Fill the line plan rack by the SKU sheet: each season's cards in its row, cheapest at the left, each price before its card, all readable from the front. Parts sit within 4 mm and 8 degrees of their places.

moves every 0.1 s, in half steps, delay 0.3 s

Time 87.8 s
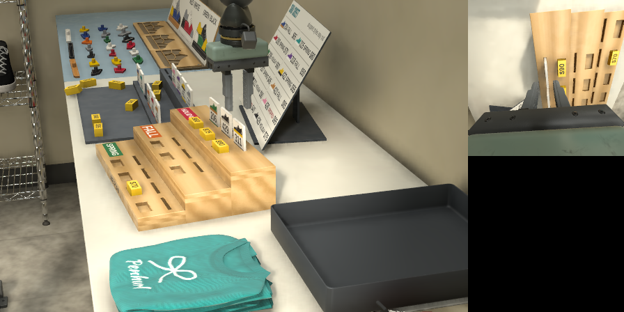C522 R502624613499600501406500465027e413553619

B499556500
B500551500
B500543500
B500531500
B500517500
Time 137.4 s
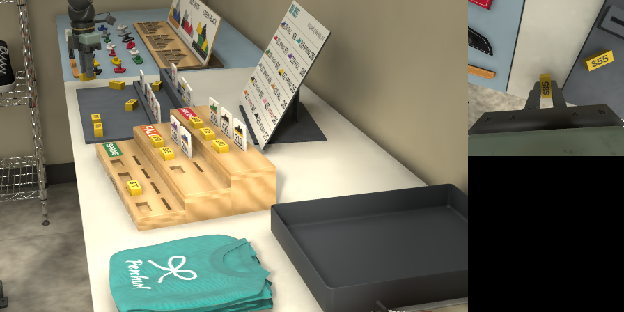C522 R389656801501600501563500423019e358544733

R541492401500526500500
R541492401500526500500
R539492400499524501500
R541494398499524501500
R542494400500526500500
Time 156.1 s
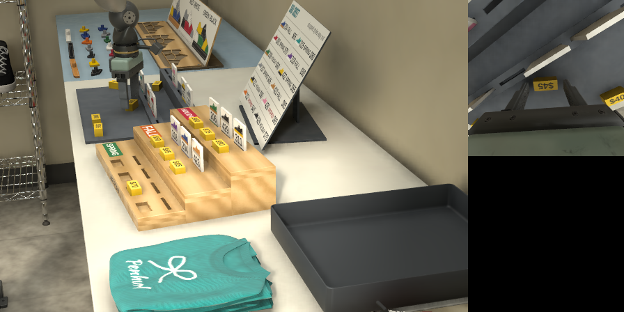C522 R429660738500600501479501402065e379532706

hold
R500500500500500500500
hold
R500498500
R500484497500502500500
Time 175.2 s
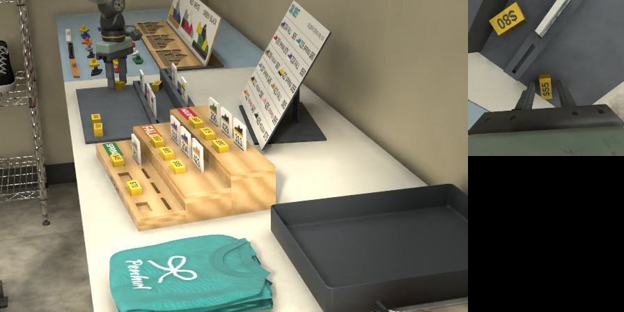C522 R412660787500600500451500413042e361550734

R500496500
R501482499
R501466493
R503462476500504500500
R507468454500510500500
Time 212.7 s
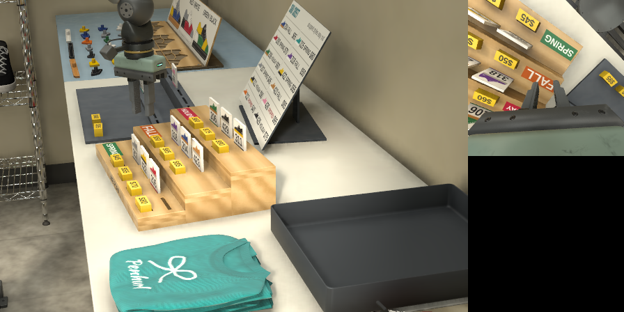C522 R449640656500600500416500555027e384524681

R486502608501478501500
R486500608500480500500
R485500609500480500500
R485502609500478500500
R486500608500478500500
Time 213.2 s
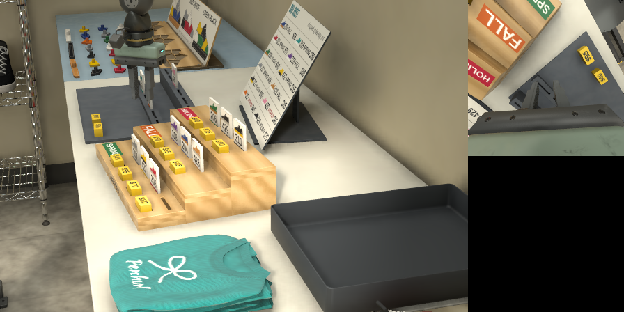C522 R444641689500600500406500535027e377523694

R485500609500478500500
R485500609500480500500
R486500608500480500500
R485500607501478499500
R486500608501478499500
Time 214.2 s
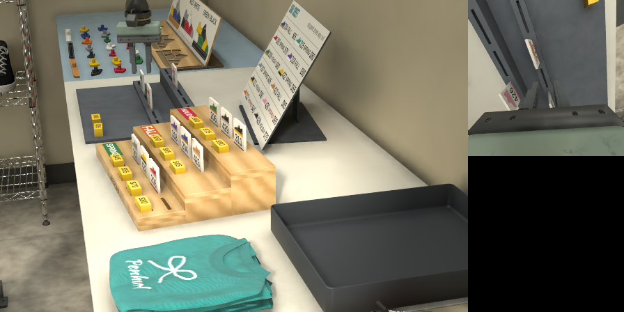C522 R436641750500600500400500494027e367532718

R494500547501484499500
R497500530501490499500
R498500514500494500500
hold
hold
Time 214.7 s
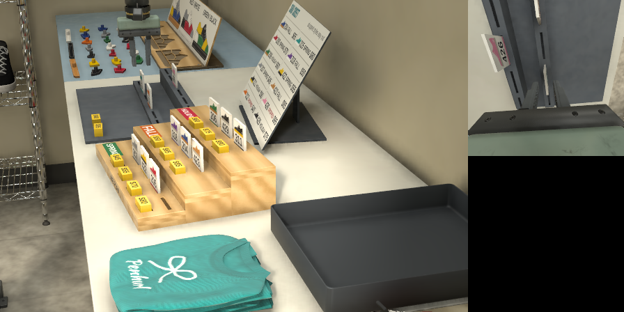C522 R433641769500600500403500476027e366540726

R500518497
R500538497
R501540499
R500532500
R500524500
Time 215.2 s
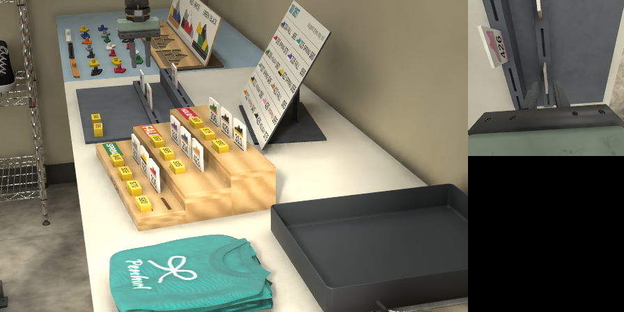C522 R433642770500600500403500475027e366542726

R500514500
R500506500
hold
R500500500501502501473
hold
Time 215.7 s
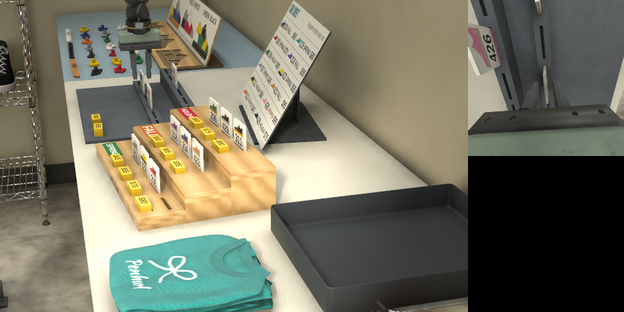C522 R433650770500600500403500475027e367546728

R501500499500500500500
hold
hold
hold
R500496500
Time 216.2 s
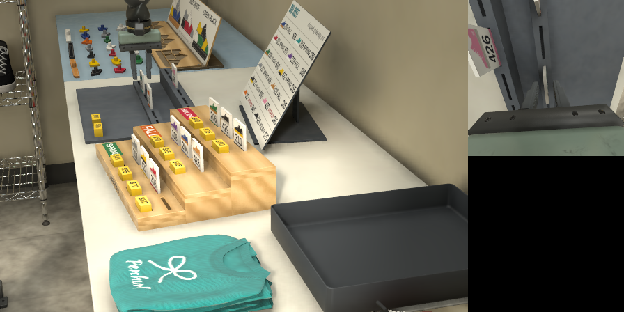C522 R433651770500600500403500475020e368546727

R500480500
R500462497
R501448487
R506440473
R510440446500498500500
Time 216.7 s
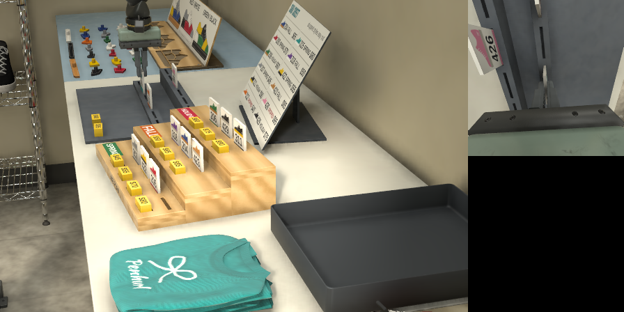C522 R433648770500600500403500475004e367545727

R515446423
R517448409
R515452405
R517468400499498501500
R519484395e506468459
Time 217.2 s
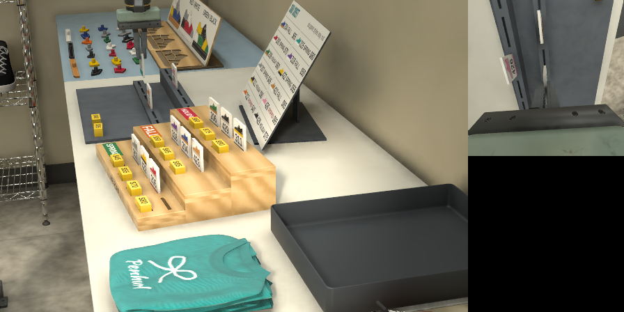C522 R436632756500600501403500474004e365532720

R519494392500498500500e509474459
R519496392
R519498392
R519498392
R519498392500498500500
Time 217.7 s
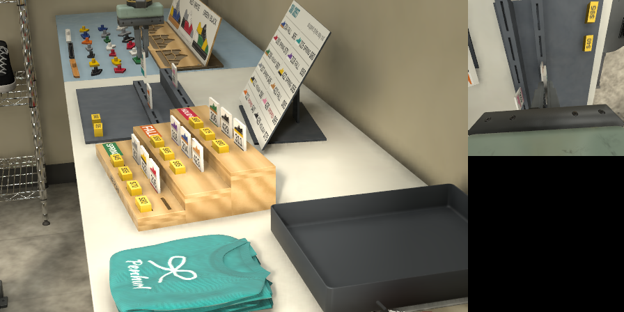C522 R441626727500600501404500473004e367520707

R521498393
R519498392497498500500
R519496392
R519498392
R519498392500498500500
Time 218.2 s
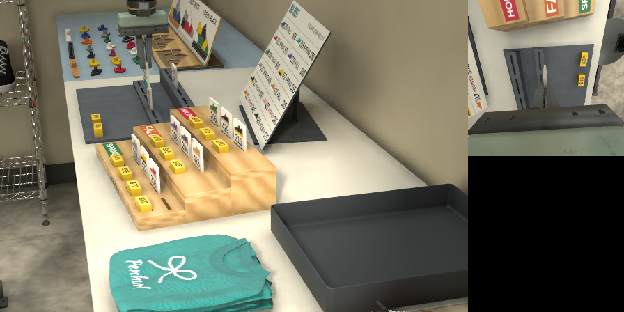C522 R447625696500600501404500472004e371516693

R519498392
R519498392
R519498392
R519498392500498500500
R518498393
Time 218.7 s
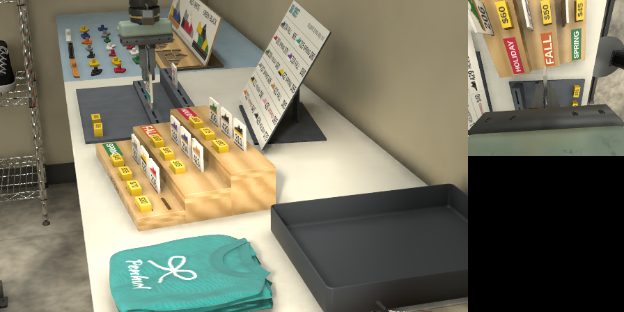C522 R452625666500600500405500470004e377516680

R519498392
R521498393499498499500
R521498393
R518498393
R519498392500498500500
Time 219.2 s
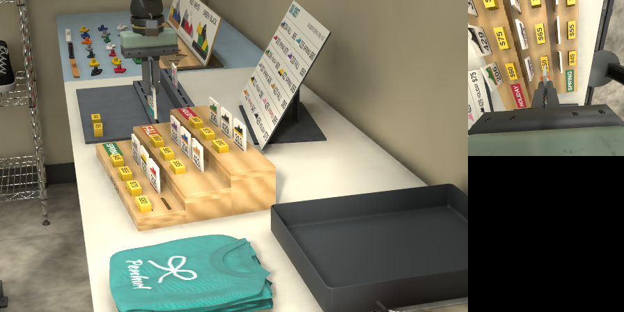C522 R457624636500600500405500469004e384520665

R519498392
R519498392
R519498392
R519500395500498500500
R517504406
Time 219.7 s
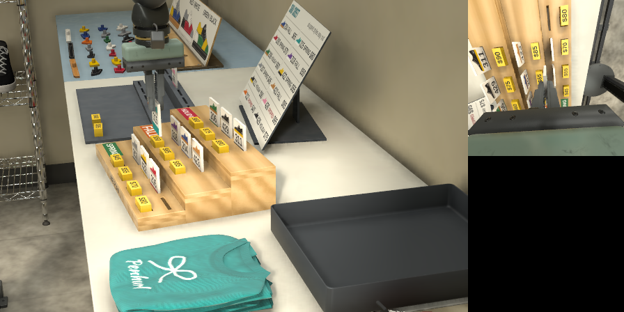C522 R463623609500600500405500468004e390528648

R513512419
R511534436499498499500
R508558453
R506568473
R504566487
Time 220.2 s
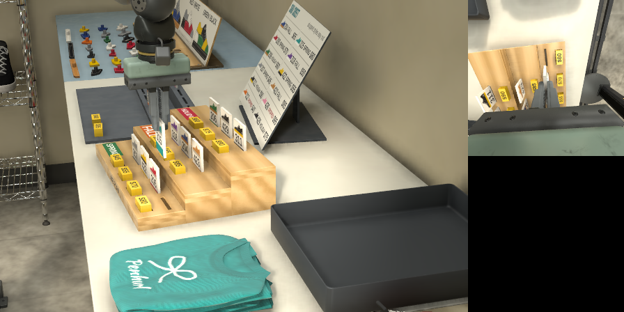C522 R468625580500600500406500467004e394544629

R501552496499498499500
R500534500
R500516500
R500506500
hold
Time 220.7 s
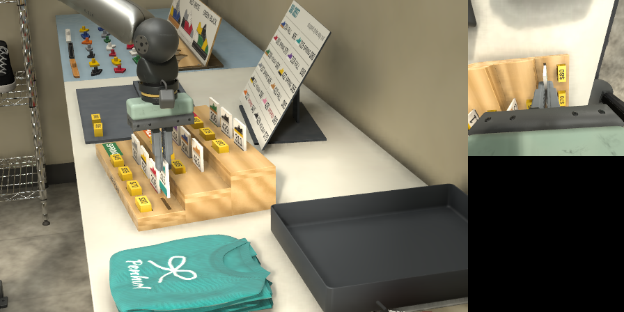C522 R469641574500600499406500465004e397557623

hold
R501510501503500500500
R501518501504500501500
R500522500
R500520500
R500518500
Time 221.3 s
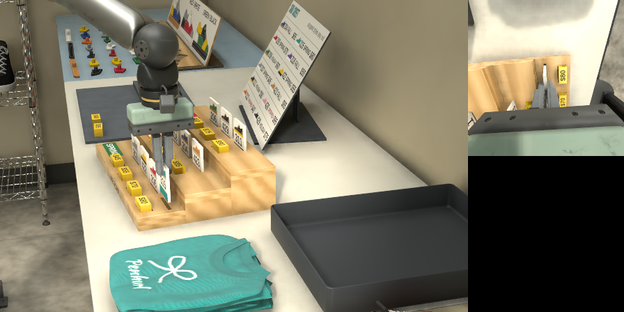C522 R469643574500600500406500465004e397559623

R500520500
R500514500
R500508500
R500504500
hold
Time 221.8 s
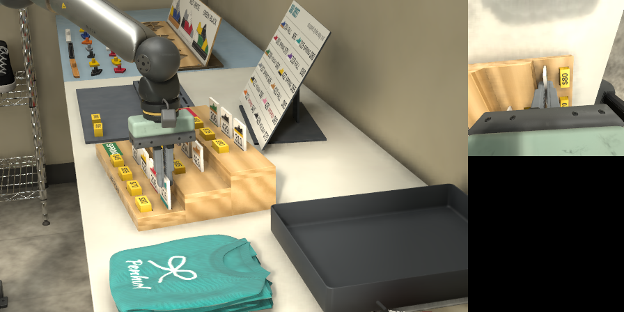C522 R469649574500600501406500465004e398563622

hold
R500502500500498500510
R500502500500498500506
hold
hold
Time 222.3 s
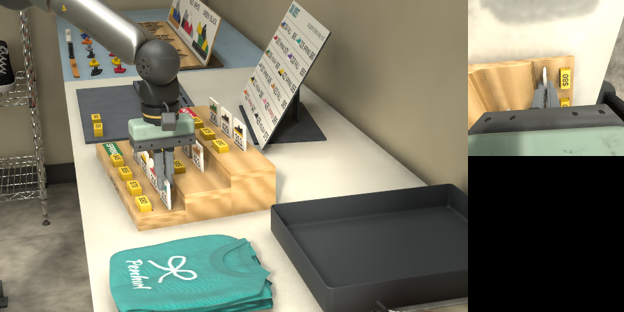C522 R469650574500600501406500465004e398564622

R500496500500500500505
R500482500
R500462500
R500442500
R499428501500500500540
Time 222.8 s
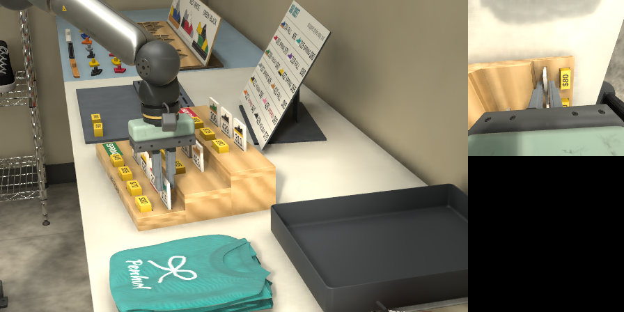C522 R469650574500600501407500464010e398564622

R493420504500500500540
R480420509500500500516
R464430518
R451448528
R447466533
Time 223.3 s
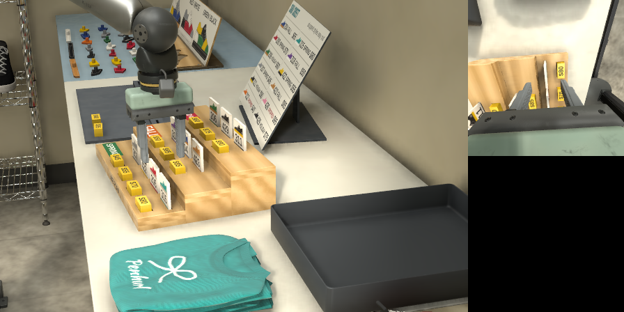C522 R469636575500600501407500464055e396553623

R454480526e478444532
R475490512
R494498503
R500502500
hold
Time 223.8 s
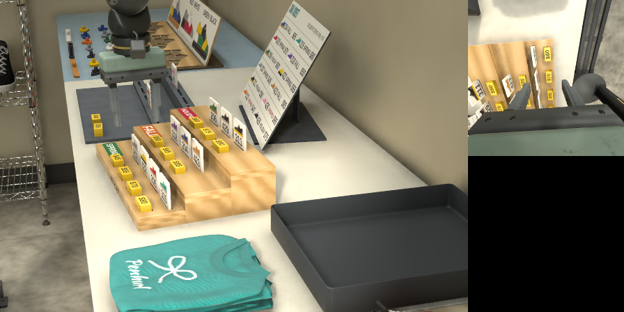C522 R456621581500600501407501464060e388532632

hold
hold
hold
hold
hold
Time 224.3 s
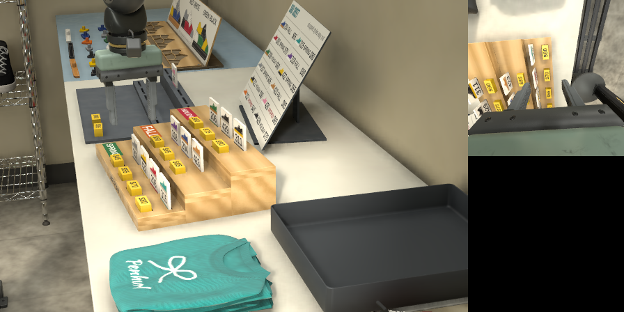C522 R455620582500600501407500464060e388531633

hold
hold
hold
hold
hold
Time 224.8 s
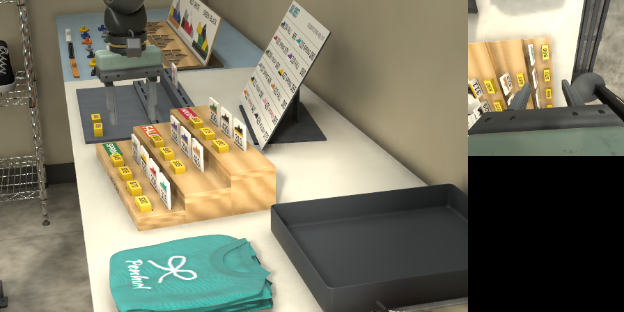C522 R455620582500600501407500464060e388531633

done
